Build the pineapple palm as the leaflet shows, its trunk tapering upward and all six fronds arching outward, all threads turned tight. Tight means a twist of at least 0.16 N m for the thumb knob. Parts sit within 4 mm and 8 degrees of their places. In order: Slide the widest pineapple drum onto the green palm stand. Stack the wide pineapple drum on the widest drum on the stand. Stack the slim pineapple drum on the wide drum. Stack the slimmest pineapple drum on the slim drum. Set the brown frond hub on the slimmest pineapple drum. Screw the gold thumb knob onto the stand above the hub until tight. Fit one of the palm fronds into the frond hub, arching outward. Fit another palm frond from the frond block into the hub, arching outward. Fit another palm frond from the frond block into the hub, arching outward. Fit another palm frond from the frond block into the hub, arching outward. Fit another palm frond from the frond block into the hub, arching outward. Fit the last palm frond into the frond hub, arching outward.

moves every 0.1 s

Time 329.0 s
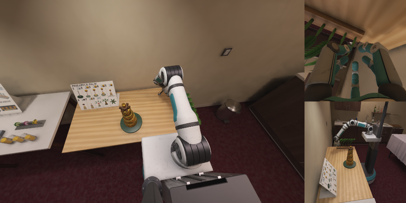C557 R552715422566575503530470590037t500473647i525492647m516522647r484522647l475492647e524592352

R528523501499495497500
R522516500
R516511500
R508505500
R503501499
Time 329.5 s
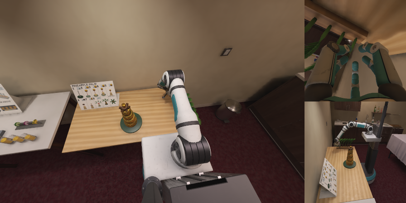C557 R562724423568573505526470592037t500473647i525492647m516522647r484522647l475492647e528599355

R501499499
hold
R502500499
R508504499
R514509500
R518512501
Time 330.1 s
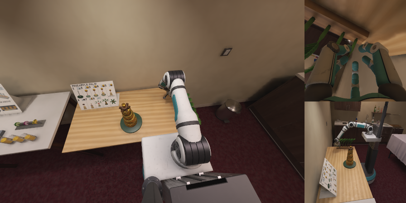C557 R565726423568573505526470592037t500473647i525492647m516522647r484522647l475492647e530601355

R519512501
R518512500501501500500
R517512500
R515511500
R513509499
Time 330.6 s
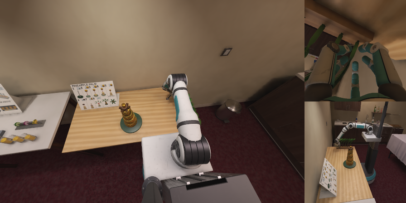C557 R574733424568573505527470591037t500473647i525492647m516522647r484522647l475492647e535608356

R512508500
R512509500
R511509499
R509507499
R506505499
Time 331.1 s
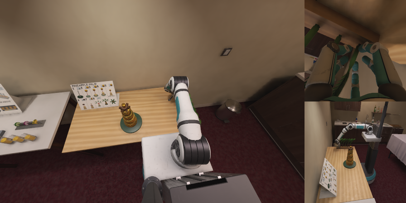C557 R580738424568573505527470591037t500473647i525492647m516522647r484522647l475492647e539612357

hold
hold
Rt500502500i498500500m499499500r501498500l502501500
Rt500506500i495501500m497496500r503496500l505502500
Rr503495500
Rt500506500i495502500m497496500r503495500l505502500
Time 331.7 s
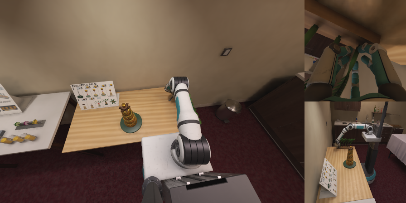C557 R581739424568573505526469591030t500478647i522493647m514519647r487519647l478493647e539613357

Rt500506500i495502500m497496500r503495500l505502500
Rt500505500i495502500m497496500r504495500l505501500
Rt500506500i494502500m497495500r504495500l505501500
Rt500506500i499500500m497495500r504495500l506502500
Rt500506500i499500499m497495500r501499499l506502500
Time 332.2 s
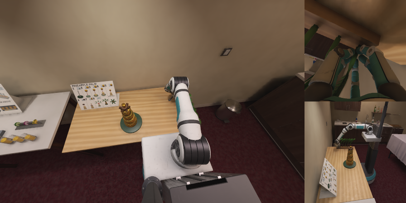C557 R581739424568573505526469591015t500486647i518494648m510513647r490514648l484495648e539613357

Rt500501499m496495499l501500499
Rt500500499m496495499
Rt500505497i494502497m497496497r504493496l507503496
Rt500512495i486505493m493490493r509486492l517506492
Rt500515492i482506489m490487489r512483489l521508488
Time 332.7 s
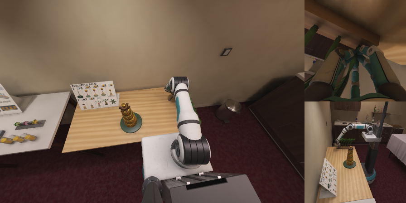C557 R581739424568573505526470591010t500488647i515495646m507510647r492513647l487495647e539613357

Ri485505491m490486489r510484490l518507489
Rt500514492i486504492m489485488r509483489l518507488
Rt500513492i488504493r508484489l517506489
hold
Rm489486489r508484490
hold
R499498499
R498497499
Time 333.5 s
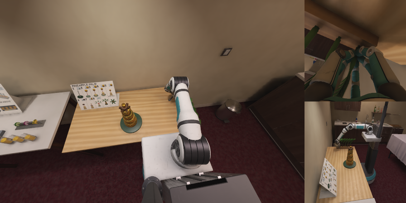C557 R580738424568573505527469591009t500489647i513496645m507510647r493513647l488496647e539613357

R497496499
R497493499i489503494m489485488l517507489
R498486499
R499479499
R499474499
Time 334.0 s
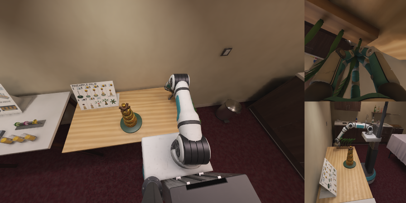C557 R579731424568573505526469591009t500489647i513496645m507509647r493513647l488496647e538607356

R499472498r507483490
R494471498501499499500
R487469498502498498500
R473466498503497497500
R462464497504496498500
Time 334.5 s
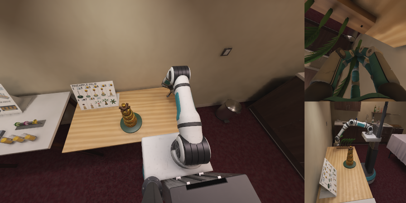C557 R570714423570571511522465591009t500489647i513496645m507509647r493512647l488496647e533592353

R455465494505495498500
R453467492505496499500t500515491i488503493m487483485r508481488l519508487
R453468490505496500500t500517490i486504492m486481484r510479486l521509485
R453469488505496500500t500518488i484505490m485480481r511477484l523510483
R453470484505495500500
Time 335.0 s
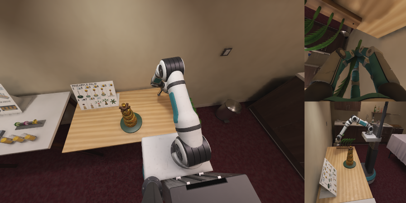C557 R544697419569568524513455589008t500489646i513496645m507509646r493512647l488496647e520574345

R454471482504495501500
R455471479504496501500i484505491m485480482
R456472476505496502500
R457472474505495502500
R459473472505495502500
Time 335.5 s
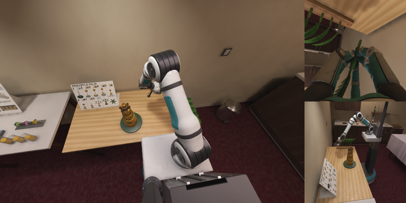C556 R519681406564567538505447585008t500490646i513496645m507509646r492512647l488496647e509559330

R460474468505495502500
R461474465504495503500
R463475463504495504500
R465476461505495504500
R467477459505495504500
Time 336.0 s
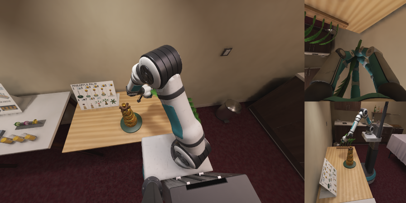C556 R497667387555567550501439580008t500490646i513496645m507509646r492512647l488496647e504546311

R469478456504494504500t499518489i485504492r510476484l524510483
R473479453504494505500
R475480452504494505500
R478481450504494506500t499518488
R480483448504493507500
